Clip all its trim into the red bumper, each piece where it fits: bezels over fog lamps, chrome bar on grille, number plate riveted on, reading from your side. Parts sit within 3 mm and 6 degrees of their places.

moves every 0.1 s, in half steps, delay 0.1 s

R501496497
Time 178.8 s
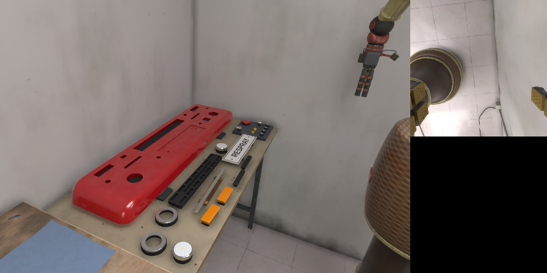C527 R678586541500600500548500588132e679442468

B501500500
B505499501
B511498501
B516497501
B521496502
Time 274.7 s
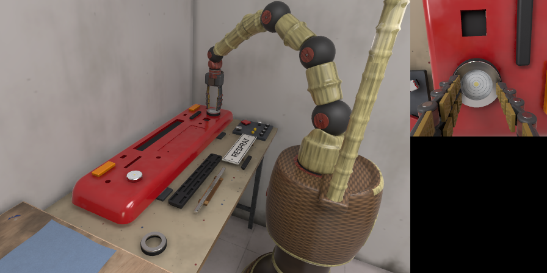C527 R517632603501600500409500542049e570513527

R502508496
hold
R501496497
hold
R501498497
R501502497
R501508497
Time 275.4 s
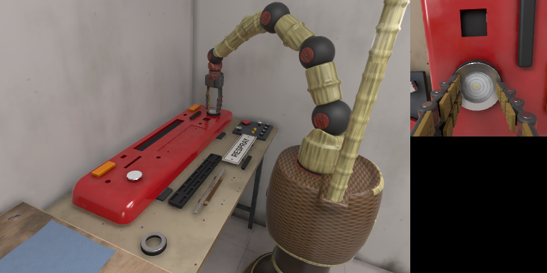C527 R517634603501600500409501542049e569513527

R501510497
R502516496
R502522496
R503528498
R503534498
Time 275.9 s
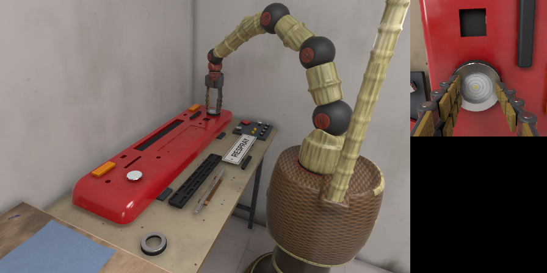C527 R516634603501600501409500542050e569514528

R503540498
R503544498
R505548497
R505552497
hold
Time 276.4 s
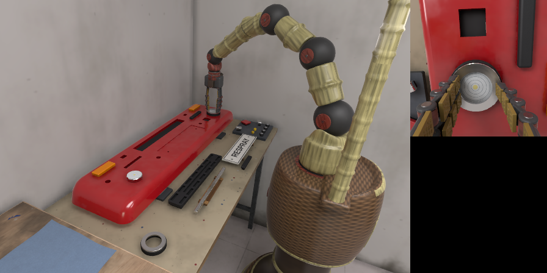C527 R516634603501600500409501542051e568516529

R505554497
hold
R505556497
hold
hold
R505514497
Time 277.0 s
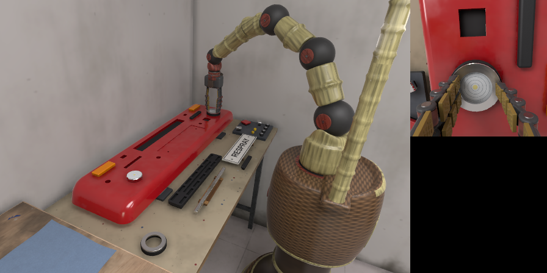C527 R516634603501600500409501542051e568516529

R505478497
R505470497
R505472494
hold
hold
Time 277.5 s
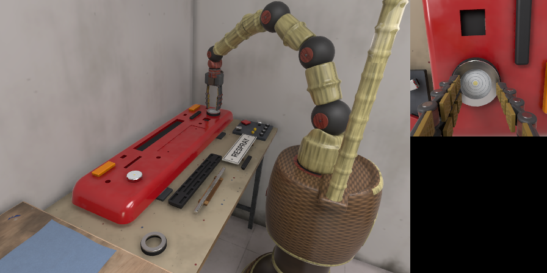C527 R517631603501600500409501542049e570512527

hold
R501482497500500500540
R504472495500500500540
R503490493501500502540
R504522492501500502540
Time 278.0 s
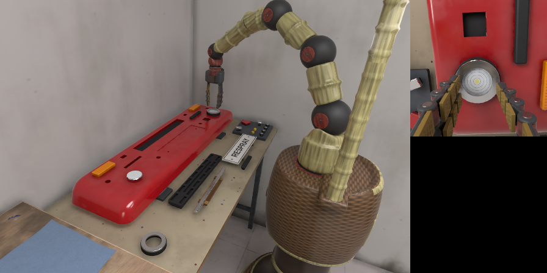C527 R517627602500600500409500542050e571511525

R502526496500500500540
hold
hold
hold
hold
